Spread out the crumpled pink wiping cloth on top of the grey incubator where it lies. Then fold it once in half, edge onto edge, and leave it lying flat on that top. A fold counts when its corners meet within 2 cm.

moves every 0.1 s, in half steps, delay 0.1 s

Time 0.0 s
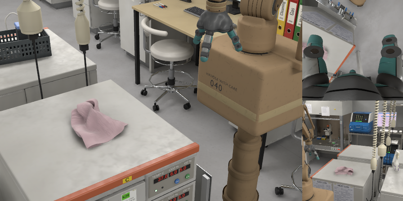C529 R543630563500600500556500417133t500420620i570540620m430540620e595529643

hold
R490502499500504500500t500504500i497498500m503498500
R476506499500508500500t500505500i496498500m504498500
R451512499500512500500t500505500i496498500m504498500
R429518500500514500500t500504499i497498499m503498499
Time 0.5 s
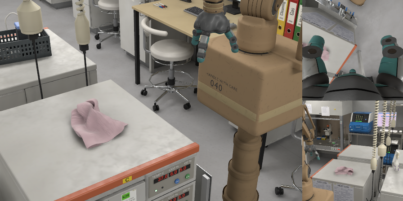C529 R538631563500600500552500414130t500425620i565538620m435538620e592529640

R411522499500514500500t500503501i496498501m504498501
R401524498500516500500t500510502i487492503m513492503
R395526499500518500500t500501500i499500500m501500500
R395528501500518502500t500505500i494497501m506497501
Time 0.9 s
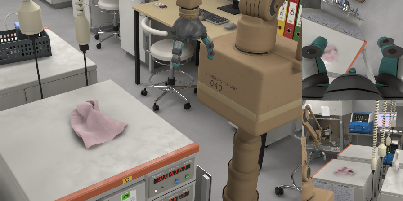C529 R518636562501600500541500409114t500431621i558533622m442533622e581532630

R395526501500518502500t500496499i505503498m495503498
R395526499500518502500
R397526499500518502500t500496499
R395526499500518502500
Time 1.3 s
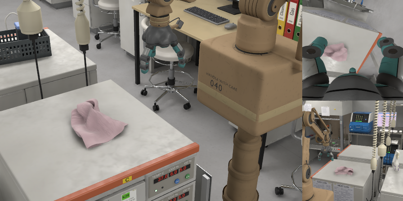C529 R499641562500600500531500405121t500428620i561535620m439535620e570536623

R395526499500518500500
R397526499500518500500
R401524498500516502500
R411522499500516502500
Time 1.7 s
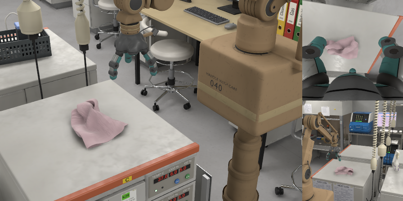C529 R477647562501600500518500402124t500427620i563536620m437536620e555544617

R429518500500514502500
R452512501500514502500
R472506500498510502500
hold
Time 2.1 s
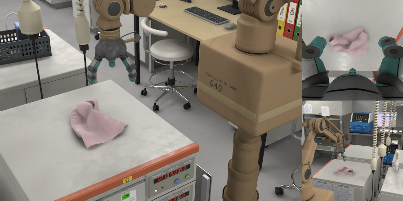C529 R463651562500600500508500400124t500427620i563536620m437536620e545552613

hold
R502500502500500500500
hold
R498500498t500502500i499499500m501499500
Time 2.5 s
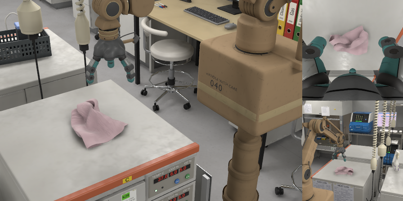C529 R462651562500600500507500400124t500427620i563536620m437536620e544553613

R488506490500502502500t500506500i496498500m504498500
R477516477499502504500t500509500i493496500m507496500
R458530460497504505500t500510500i491495500m509495500
R444540447497504505500t500504501i495497501m505497501
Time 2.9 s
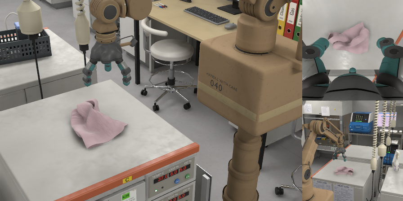C529 R457654557498600499505499400109t500436620i557533620m443533620e541557610

R433548439497504505500t500514500i482490500m518490500
R430550435497504507500t500502500i499500500m501500500
R430552435497504507500t500502499i497498499m503498499
R437552440495504507500t500497499i504502499m496502499
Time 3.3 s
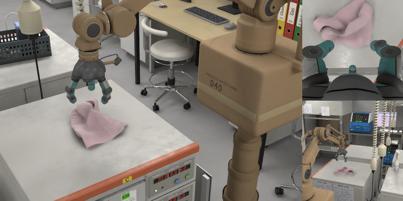C529 R443665543494600497502497400094t500442620i549529620m451529620e530576602

R451552454495504507500t500498499i503502499m497502499
R467552470497504507500t500498500
R481552482497504507500
R491554491497504507500
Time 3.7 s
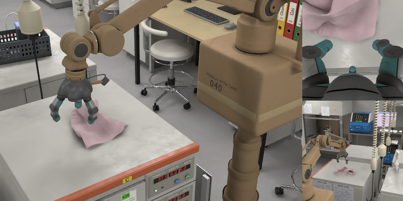C529 R435676536490599495500495400099t500440619i552530620m448530620e525591597

R495554497497502505500
R498552500
R500546502
R500534502
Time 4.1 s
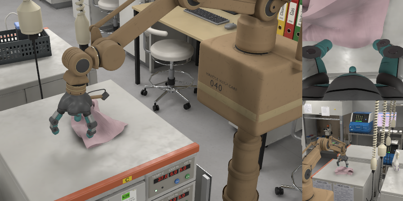C529 R434686535488599494499493400100t500440620i552530619m448530619e524595596

R502518500
hold
hold
R500498502
hold
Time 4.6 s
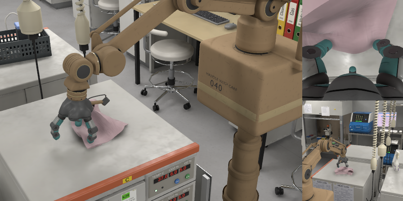C529 R435689536488599494499493400100t500440620i552530619m448530619e524598596

hold
R500498502
hold
R500498502
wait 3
R500504500
R500508500
R500512500
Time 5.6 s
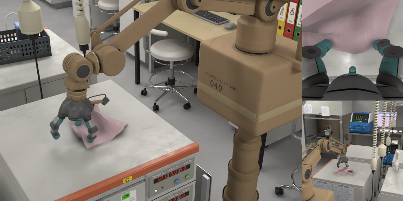C529 R434690536488599494499493400100t500440620i552530619m448530619e524599596

R502512502
R502510502
R500498500
hold
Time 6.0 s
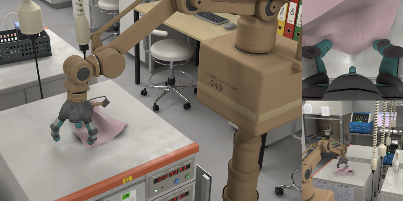C529 R435691536489599494499493400100t500440620i552530619m448530619e523600596

hold
hold
hold
hold
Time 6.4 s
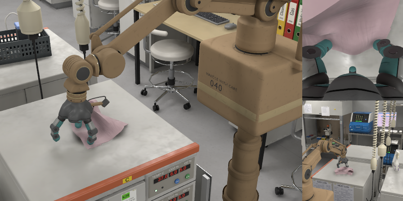C529 R434691536489599494499493400100t500440620i552530619m448530619e523600596

R502504500500502502500
R502506500t500499500i501501501m499501500
R500506500t500496500i504502501m496502500
R496506499500500502500t500498500i502501501m499501500
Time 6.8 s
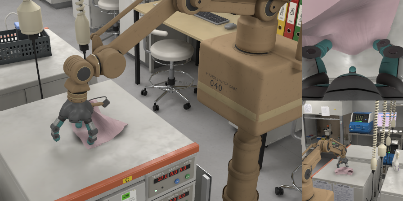C529 R435691536488599494498493400100t500439620i552530619m448530619e523599596

R495506497t500495500i506503500m497502500
R495506497t500492500i509505500m495503500
R497506496500500502500t500491499i509505499
R498506498t500492499i509505499
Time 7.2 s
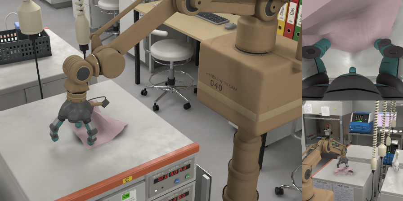C529 R434691535488599493498493400108t500435620i555532620m444532620e523600596

Ri507504499
Rt500497500
Rt500500501i501500500m501499500
Rt500505501i494496501m506497501
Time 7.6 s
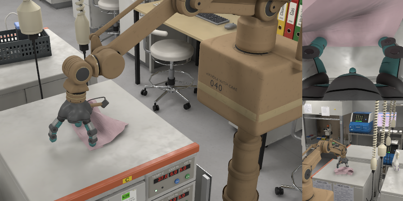C529 R434691535488599493498493400120t500428619i562536620m441534620e523601596

Rt500510501i488493502m511494501
R508504503t500515501i482489502m516491501
R528504512500498502500t500512501i485491501m512493500
R546506522501496504500t500507500i490494500m506497499
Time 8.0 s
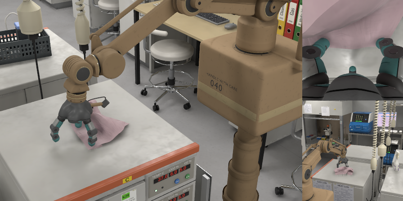C529 R435691536488599493498493400097t500439621i553531621m453527621e524597596

R557506528t500505499i495497499m503499499
R563506531500498502500t500505499i497498499m502499499
R569506533500496502500t500505499m502499499
R574506536t500504500i499499500
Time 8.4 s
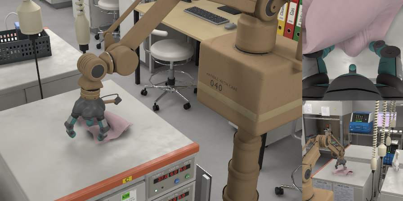C529 R445691541487599493500493400083t500445620i545526620m457525620e527586597

R580504537500496500500t500503500i499499500m502499500
R582504539500496500500t500502500m502499500
R582504539500496500500t500502500
R582504539500496500500
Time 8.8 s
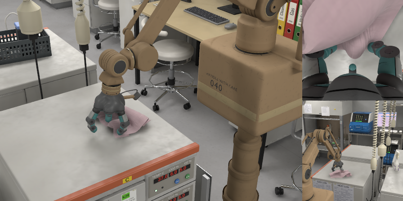C529 R463691549487599493503493400076t500451619i542524619m459524619e534572600

R580504537m501499500
R574504534500496500500
R569504533i500500501
R565504529502496498500
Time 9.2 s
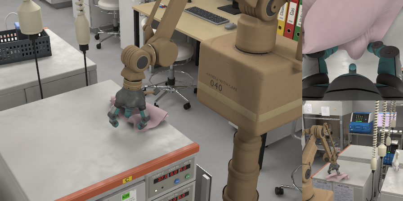C529 R477691556487599492505493400074t500452619i541524619m460523619e538566602

R561504528t500500501
R548504523500498500500m501499500
R526504514t500501500
Ri501500500
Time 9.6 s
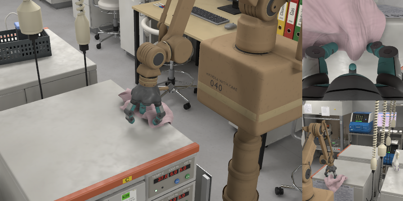C529 R489691562487599492507493400072t500453620i540523619m460523619e542561603

R500504500m501499500
hold
hold
hold
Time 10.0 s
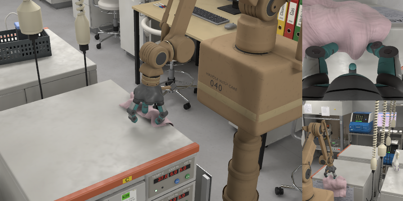C529 R490692562487599493507493400071t500453619i540523619m461522619e543561603

hold
hold
hold
hold
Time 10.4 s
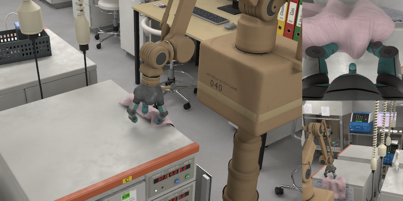C529 R490692562487599493507493400071t500453619i540523619m462522619e543561603

hold
hold
hold
hold
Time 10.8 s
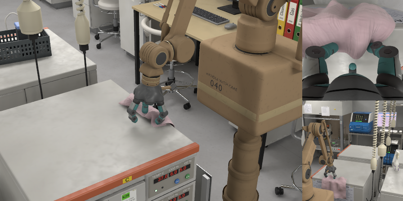C529 R490692562487599493507493400071t500453619i540523619m462522619e543561603

hold
hold
hold
hold
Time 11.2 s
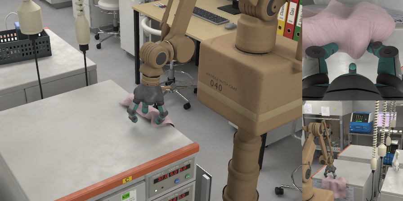C529 R490692562487599493507493400071t500453619i540523619m462522619e543561603

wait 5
R500504500
R500506500500500498500m499501500
R500506498t500496501i504502501m495503501
R495506497t500498501i502501501m497502501
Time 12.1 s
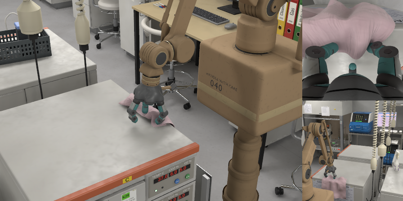C529 R490692562488599493507493400070t500453619i540523619m462522619e542561603

R493504495t500494500i505503501m495503500
R491506495t500497501i503502501m499501500
R491506493t500494500i506504500m496502499
R489504493t500496501i505503501m499501500
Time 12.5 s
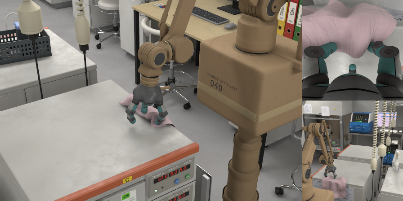C529 R489691562489599493507494400078t500450620i542525619m457525620e542561603

R489504493t500493500i508504500m496502500
R489504493t500496500i505503500m498501500
R487504492t500494499i507504500m495503500
R487504492m497502500
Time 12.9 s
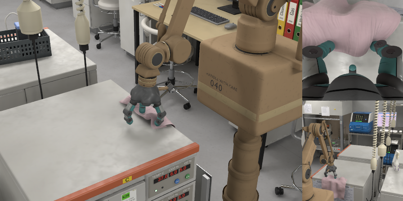C529 R488691560489599493507494400088t500444620i548527619m455526620e542562602

R484504490498500502500t500493500i508504500m495503500
R482504488t500491500i510506500m493504500
R469504478497500505500t500488499i512507499m491505500
R453502468t500487498i512507498m490506500
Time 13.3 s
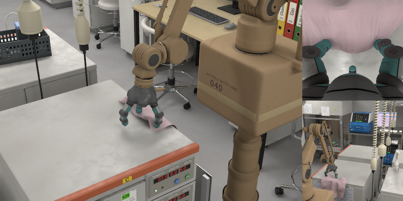C529 R485691559489599492507493400103t500437619i556532619m450529620e541563602

R442502462t500490499i509505498
R438502460499500504500i505503499
R438500458497500507500t500503501i501501500
R435498457497500507500t500507502i498499501
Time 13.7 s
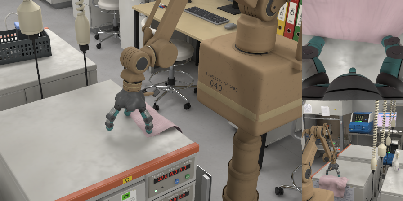C529 R474692551487599491507492401128t500423618i568539617m440534620e537568600

R431498453497500505500i496497502
R426500452497500505500i494497502
R426500450497500507500i494496502
R426500450497500507500i493496502
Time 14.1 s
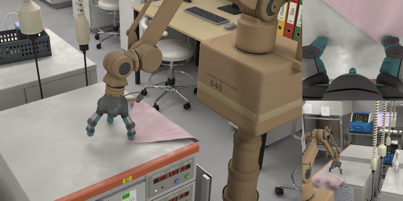C529 R458691540484598489508490401123t500430620i566538618m440535620e532579597

R428500452497500507500t500501500i493496502
R431502455497500507500
R438502458497500507500i494497501
R440502460i494497501
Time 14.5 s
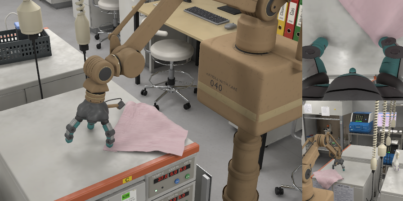C529 R445691532482598487508489401120t500431620i562536619m440535620e528588595

R444502462497500507500
R449502467
R469502480
R489504492
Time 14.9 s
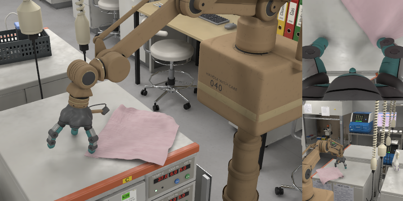C529 R433690524480597486509487401117t500431620i559534619m440535620e525603592

hold
hold
hold
Ri499499501
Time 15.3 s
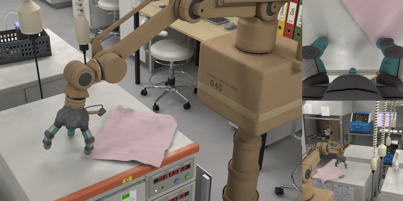C529 R432690523480597485509487401117t500431620i559534620m440535620e525605592

hold
Rt500499500i500500501
R500496500
R502486502i501500501
R505472503i501501500
R507458507t500499500i503501500m498501500
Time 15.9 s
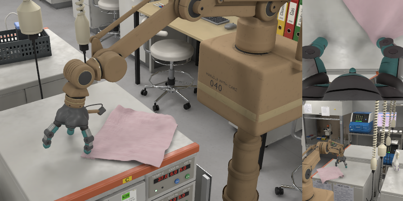C529 R432688523479597485509487401118t500430620i560534621m440535620e525602592

R514446510500508498500t500497500i504502499m497502500
R520440513499518494500
R529440520501524492500
R536442525501526490500
